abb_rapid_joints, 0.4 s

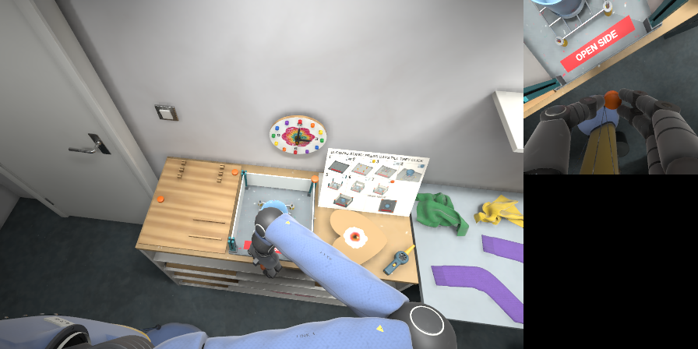R joints 101 80 -125 132 -71 -15 -95, 444 -467 159, -1 0 -100, -57 -82 0, 21, tips 0 -21 176, 15 22 178, -15 22 178. Torso joints 857. Base. Camera 131 -499 1312, 52 6 -85, 11 -99 0
MoveAbsJ [100.6,79.6,-124.7,132.5,-70.6,-14.7,-95.4], vmax, fine, tool0;
g_MoveTo 20.6;
Set_thumb [0.0,-21.3,176.3];
Set_index [15.2,22.0,178.1];
Set_middle [-15.2,21.6,178.5];
Set_torso [857.5];
Set_base [0.0,0.0,0.0];

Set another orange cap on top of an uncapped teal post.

MoveAbsJ [103.0,85.0,-119.3,121.4,-76.3,-8.0,-106.7], vmax, fine, tool0;
g_MoveTo 6.1;
Set_thumb [0.0,-12.4,173.4];
Set_index [15.2,15.4,175.8];
Set_middle [-15.2,13.6,175.9];
Set_torso [858.3];
